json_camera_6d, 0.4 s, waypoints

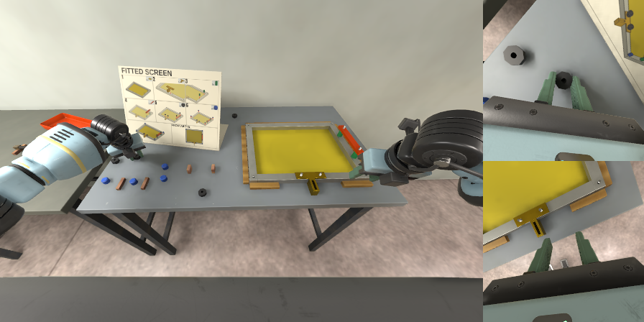R 337 41 445, 7 35 93, 98 12 -12, 42. L -451 -21 690, -20 38 90, 85 -39 36, 27. Base. Head 0 48. Camera 517, 0 -67 -74
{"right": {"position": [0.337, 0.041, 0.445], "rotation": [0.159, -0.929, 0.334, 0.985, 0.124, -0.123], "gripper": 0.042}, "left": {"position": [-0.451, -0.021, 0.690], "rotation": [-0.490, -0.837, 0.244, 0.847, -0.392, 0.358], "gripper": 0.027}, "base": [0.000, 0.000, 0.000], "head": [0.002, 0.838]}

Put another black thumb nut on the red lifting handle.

{"right": {"position": [0.306, 0.043, 0.449], "rotation": [0.103, -0.929, 0.356, 0.993, 0.077, -0.085], "gripper": 0.051}, "left": {"position": [-0.451, -0.040, 0.670], "rotation": [-0.489, -0.837, 0.245, 0.849, -0.391, 0.356], "gripper": 0.000}, "base": [0.000, 0.000, 0.000], "head": [0.003, 0.839]}
